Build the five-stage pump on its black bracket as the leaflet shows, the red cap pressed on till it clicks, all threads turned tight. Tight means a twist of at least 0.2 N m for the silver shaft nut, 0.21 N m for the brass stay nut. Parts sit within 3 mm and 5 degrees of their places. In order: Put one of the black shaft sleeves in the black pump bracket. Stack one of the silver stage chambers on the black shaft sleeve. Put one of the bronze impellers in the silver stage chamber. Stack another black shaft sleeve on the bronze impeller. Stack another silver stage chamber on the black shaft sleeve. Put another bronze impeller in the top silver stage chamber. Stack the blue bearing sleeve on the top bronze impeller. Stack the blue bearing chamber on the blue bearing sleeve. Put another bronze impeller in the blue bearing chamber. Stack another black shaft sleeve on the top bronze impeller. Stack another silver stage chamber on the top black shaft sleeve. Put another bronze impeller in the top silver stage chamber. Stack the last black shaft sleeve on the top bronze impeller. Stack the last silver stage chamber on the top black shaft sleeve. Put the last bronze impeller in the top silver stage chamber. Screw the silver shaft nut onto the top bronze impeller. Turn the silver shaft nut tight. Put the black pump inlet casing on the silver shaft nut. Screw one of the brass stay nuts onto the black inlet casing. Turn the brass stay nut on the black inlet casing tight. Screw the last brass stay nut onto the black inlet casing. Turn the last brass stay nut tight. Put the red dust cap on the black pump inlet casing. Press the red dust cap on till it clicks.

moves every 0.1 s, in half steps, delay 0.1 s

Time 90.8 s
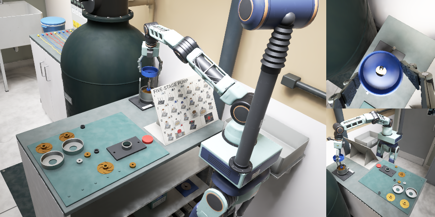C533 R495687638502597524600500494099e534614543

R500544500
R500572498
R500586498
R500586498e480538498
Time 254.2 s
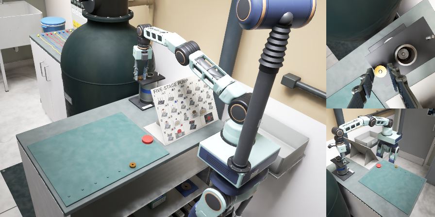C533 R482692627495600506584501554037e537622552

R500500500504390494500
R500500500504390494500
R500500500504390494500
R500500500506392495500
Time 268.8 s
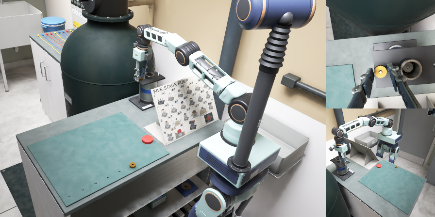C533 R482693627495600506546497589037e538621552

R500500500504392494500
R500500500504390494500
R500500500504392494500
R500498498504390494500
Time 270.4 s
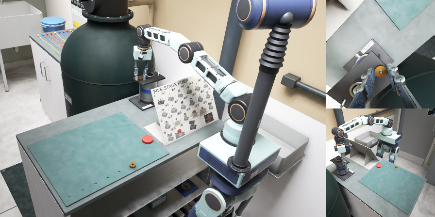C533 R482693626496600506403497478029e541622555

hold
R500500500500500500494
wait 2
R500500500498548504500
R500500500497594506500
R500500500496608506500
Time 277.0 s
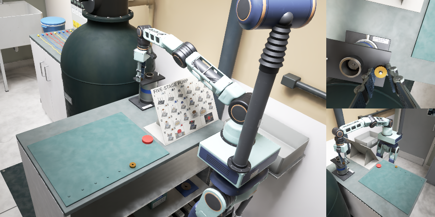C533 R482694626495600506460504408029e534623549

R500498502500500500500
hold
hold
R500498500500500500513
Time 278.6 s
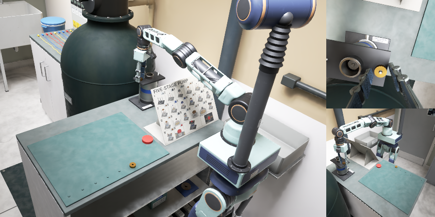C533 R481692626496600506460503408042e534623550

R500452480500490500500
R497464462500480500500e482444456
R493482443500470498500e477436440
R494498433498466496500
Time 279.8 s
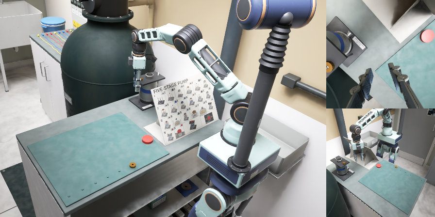C533 R479689589498600503525503403042e531595521

R497514438500464498500
R497512440500464496500
R497512440500464496500
R497514438500464498500
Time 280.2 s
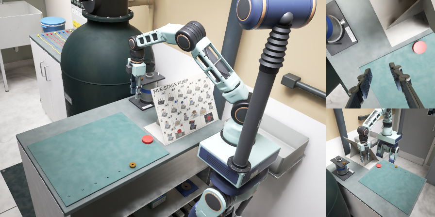C533 R478693574499600503554503416047e533588512

R499514438500464498500
R501516438500464496500
R501516438500464496500
R501516438502464498500
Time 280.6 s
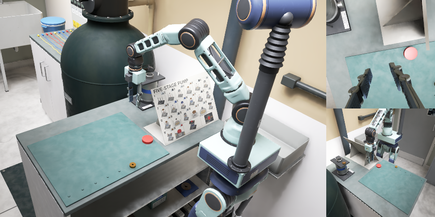C533 R478696560500600504575502434047e535584506

R503516438502464498500
R503516440500466498500
R503518438500464498500
R503518438502464498500
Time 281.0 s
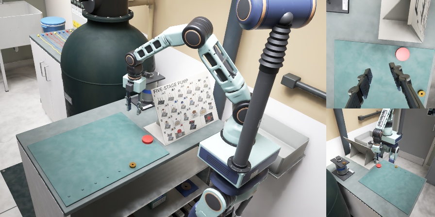C533 R479700546500600506591502458047e538580500

R503516438502466498500
R503518438502464498500
R505518440502464498500
R505518438502464498500
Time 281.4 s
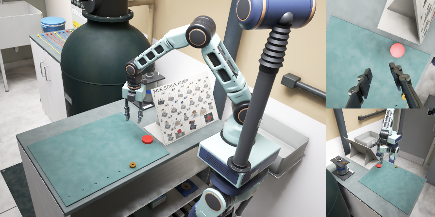C533 R480704533500600508599502484047e540578495

R505518436502464500500
R505520436502464500500
R506520434502464500500
R504520434502464500500
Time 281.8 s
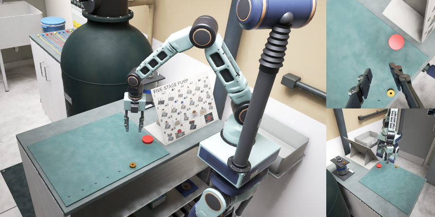C533 R481708518497599510599502512047e541576490

R504520430502464500500
R506522428502464498500
R506522426502466500500
R506526426502464500500
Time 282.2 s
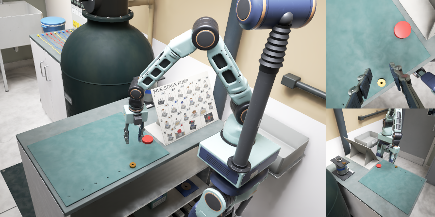C533 R482713503495599511592501539047e541576485

R506530430502466500500
R505536440500474500500
R503542460500486500500
R502544480
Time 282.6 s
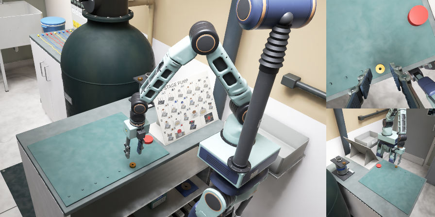C533 R483721490493599511583500556047e538579479

R501528494
hold
hold
hold
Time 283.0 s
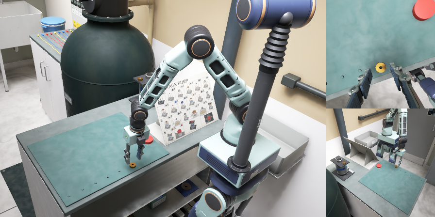C533 R483725489492599511583500556047e536581478

hold
R500524500
R498546500
R498544500
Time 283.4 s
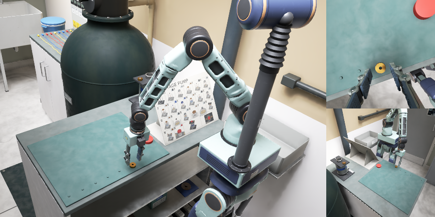C533 R483730489493599511583500556047e533584478

R500528500
R502514500
hold
hold
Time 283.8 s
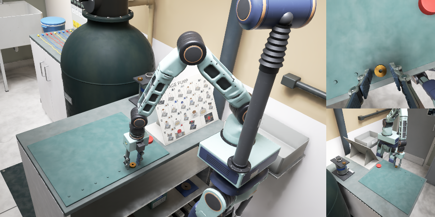C533 R483734489492599511583500556047e530587477

R500500500500500500471
hold
hold
hold
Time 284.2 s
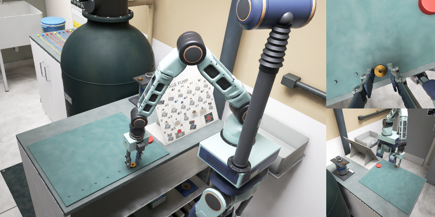C533 R483734489492599511583500556029e530587477

hold
hold
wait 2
R500476500
R499450506
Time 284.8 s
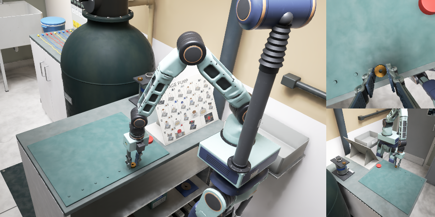C533 R483732489492599511583500556029e531586477

R498434526
R494430552
R490438575
R488450589500502500500
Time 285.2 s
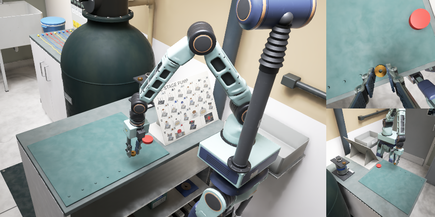C533 R482717499492599510583501556029e540578485

R488462595
R488466597500502500500
R488466599
R488466597
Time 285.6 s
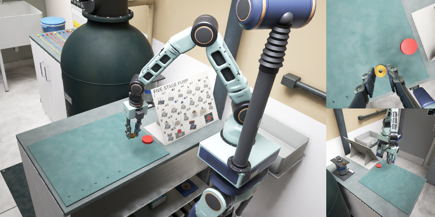C533 R479709521493599510584501555029e542576496

R488466597502502500500
R490466597
R496468598502502500500
R500468598500504500500
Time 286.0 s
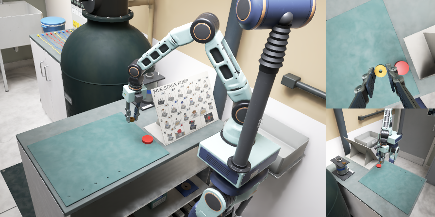C533 R477702543493599511584500554029e544577505

R506470597
R510470599
R516472596502502500500
R520472596
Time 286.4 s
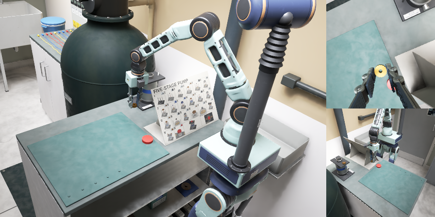C533 R479695565493599510585500552029e545579515

R524476596502502502500
R528476599500504500500
R530476597
R532476595
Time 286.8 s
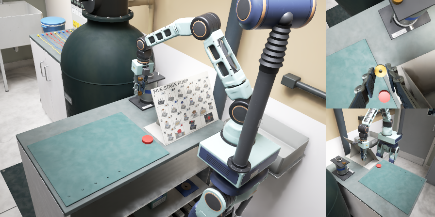C533 R485690586494599510586500551029e547582524

R536478595502502502500
R536478593
R536478597502502500500
R536480597
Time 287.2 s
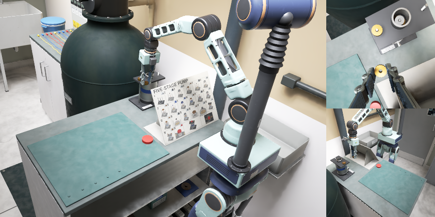C533 R493684608493599511587500550029e550587535

R536484593500502500500
R538486596502504500500
R538490598
R536496597
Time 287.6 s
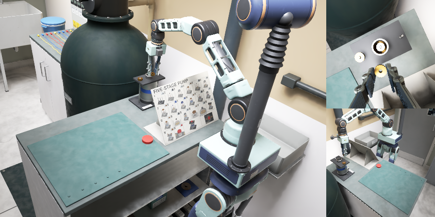C533 R501681629494599511588500548029e551597547

R532504593500502500500
R531510589
R522520566
R513530539
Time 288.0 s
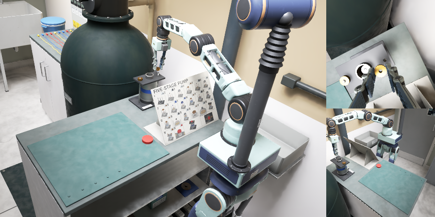C533 R508684647494599510588500548029e553618561

R503520516
R499508506
hold
hold
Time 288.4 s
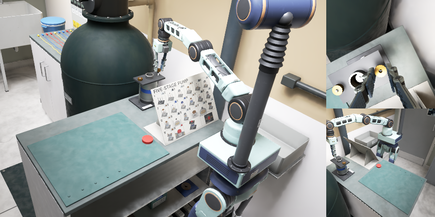C533 R508687649494599511588500548029e553622563

R500506498
R500512498
R500514500
R500514500
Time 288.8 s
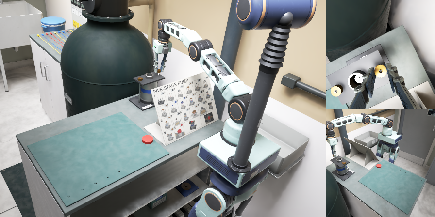C533 R509689649494599511588500547029e553621563

R500514500
R500512500
R500508500
hold
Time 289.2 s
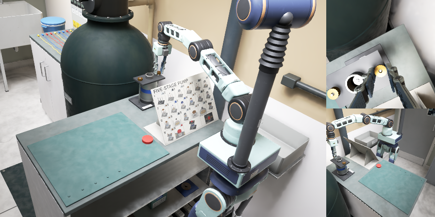C533 R508692649494599511588500547029e553621563

hold
R500500500497544506504
R500500500495586510500
R500500500495600512500
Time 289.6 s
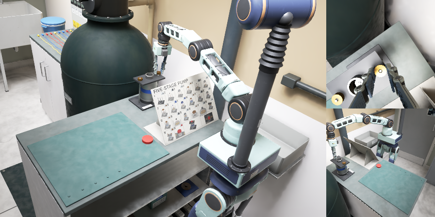C533 R508692649494599512599504517029e552621562

R500500500495600512500
R500500500493602513500
R500500500493600513500
R500500502495602512500
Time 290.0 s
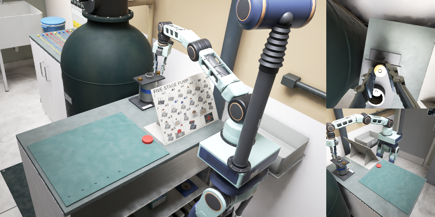C533 R508692649494599511582512443029e551621562

R502500502495600512500
R502502502495602512500
R502502500495602512500
R502502500493600511500
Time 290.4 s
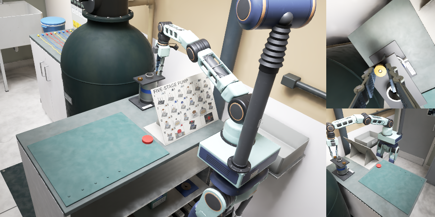C533 R508692649494599512517513402029e550621561

R502502500493600511500
R502502500493602509500
R502502500495594510500
R502502500497560506500
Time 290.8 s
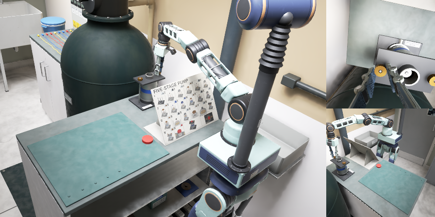C533 R508692649493599512445506417029e549621560

R500502500498520502510
R500500500498502500508
hold
R500500498
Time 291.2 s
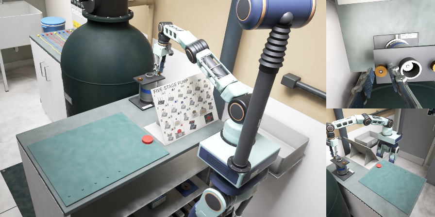C533 R508692649493599511438505422037e549622561

R500500500502492498500
R500500500504454494500
R498500500505412490500
R500500500507394489500
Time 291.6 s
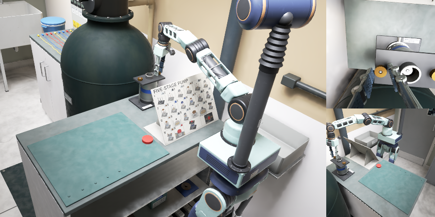C533 R508692649494599512468509406037e549621561

R500500500507392489500
R500498500507392489500
R500500500507392487500
R500500500507390487500
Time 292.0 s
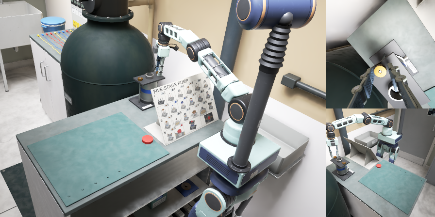C533 R508692649494599512549514414037e550620561

R500500500505390488500
R500500500505392488500
R502500500507390489500
R500500500507392489500
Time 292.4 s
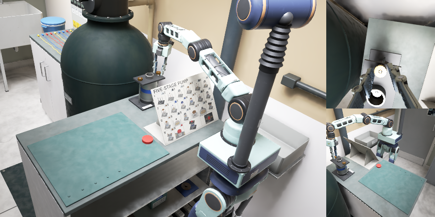C533 R508692649494599512597509478037e552620562

R500500500507390487500
R500502500507390487500
R500500500505392488500
R500498500505390488500
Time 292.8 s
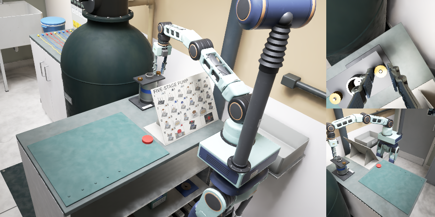C533 R508692649494599511581498558037e553621563

R500500500507392489500
R498500500507392489500
R500500500507390487500
R502502500507390487500
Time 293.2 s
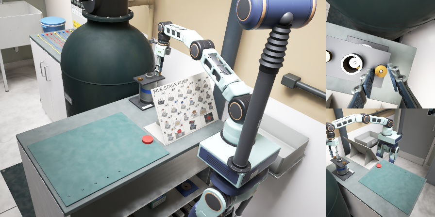C533 R508692649494599511512489599037e555621564

R500498500507390489500
R500498500507392489500
R500502500507392489500
R500502500507390489500
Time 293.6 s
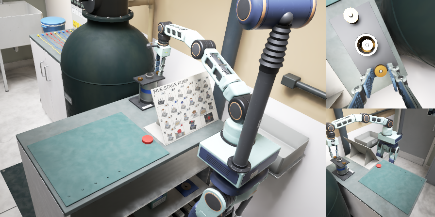C533 R508692649494599512434487574037e556620564

R500498500507394489500
R500498500507392487500
R500500500505398486500
R500502500503436492500
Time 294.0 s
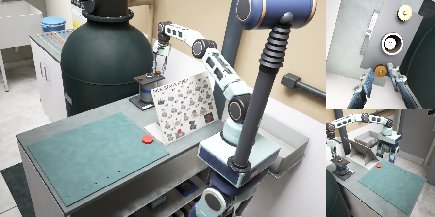C533 R508692649494599512400494503037e557621565

hold
hold
R500498500500500500488
hold
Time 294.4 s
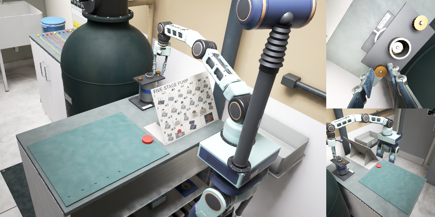C533 R509692649494599511400495493037e557621565

hold
hold
hold
R500500500500500500493
R500500500500500500504
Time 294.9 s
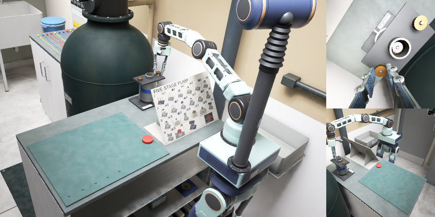C533 R508692649494599511400495493029e557621565

hold
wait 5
R500500500497546506500
R500500500495592512500
R500500500495608512500
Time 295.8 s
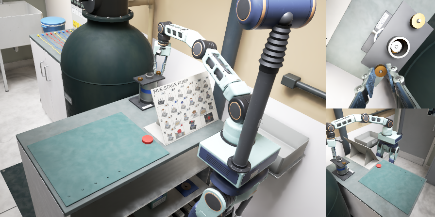C533 R509692649494599512402492517030e557621565

R500502500493610513500
R500502500493608513500
R500502500493608513500
R500502500495610512500
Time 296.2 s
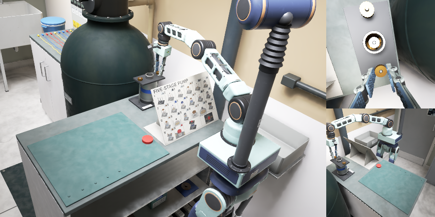C533 R508692649494599511448487584030e556621564

R500502500495608512500
R500502500493608511500
R500502500493608511500
R500502500493610511500
